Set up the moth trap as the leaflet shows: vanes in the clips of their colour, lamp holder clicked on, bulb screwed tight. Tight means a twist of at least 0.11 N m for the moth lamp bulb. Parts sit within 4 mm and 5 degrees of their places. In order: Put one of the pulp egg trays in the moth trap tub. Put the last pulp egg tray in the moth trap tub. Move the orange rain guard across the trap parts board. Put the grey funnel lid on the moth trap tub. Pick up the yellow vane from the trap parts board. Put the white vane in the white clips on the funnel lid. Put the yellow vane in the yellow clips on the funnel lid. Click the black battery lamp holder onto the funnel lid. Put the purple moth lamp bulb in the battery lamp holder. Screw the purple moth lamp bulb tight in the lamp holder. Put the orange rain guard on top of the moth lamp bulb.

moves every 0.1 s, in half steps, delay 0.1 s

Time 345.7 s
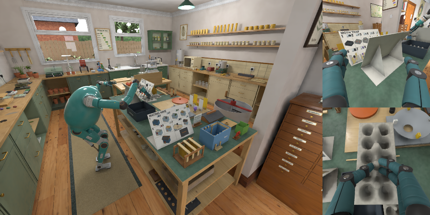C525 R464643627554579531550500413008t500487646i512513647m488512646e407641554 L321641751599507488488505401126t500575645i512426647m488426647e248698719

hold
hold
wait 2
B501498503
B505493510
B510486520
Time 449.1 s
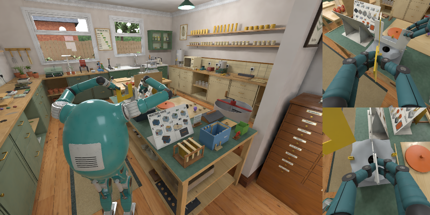C525 R451623596471576558585492552000t500493645i512506646m488506646e513595505 L395604570533556576591503458000t500507645i512494645m488494646e305596527

R500522502e500500500
R498520500
R500510500
hold
hold
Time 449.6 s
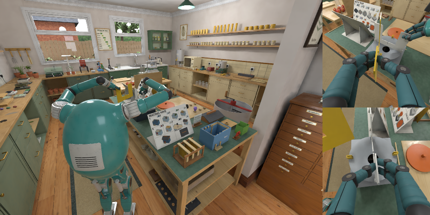C525 R451627596472576558585491552000t500493645i512506646m488506646e513596505 L395604570533556576591503458000t500507645i512494645m488494646e305596526

hold
R500500500500500500500
hold
hold
hold
Li500526483
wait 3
Rt500527484i500474484m500477487
Rt500513493i500487493m500488494
Rt500499500i500500501m500500501
Rt500498500i500502500m500501500
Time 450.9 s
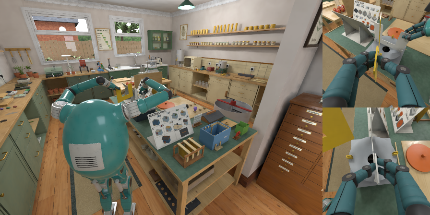C525 R451627596472576558585491552000t500491645i512507646m488507646e513596505 L395604570533556576591503458000t500507645i512494645m488494646e305596527

Rt500498500i500503500m500503500
Rt500497499i500503499m500504499
Rt500495500i500506500m500506500
hold
Rt500497501
